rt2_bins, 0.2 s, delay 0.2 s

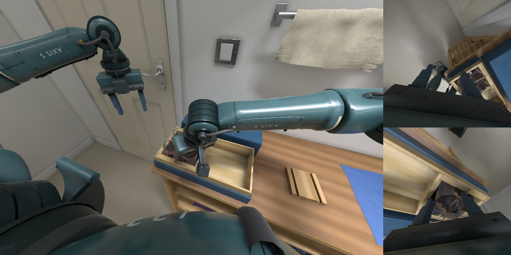R 350 136 82, 24 24 -94, -71 71 0, 66. L 370 354 192, 0 0 -100, 63 -77 0, 67. Base. Head 22 42. Camera 107 31 435, 69 28 -67, 38 -93 0

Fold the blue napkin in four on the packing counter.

0 128 126 144 128 128 128 102 128 128 128 128 128 128 101 128 128 128 128 128
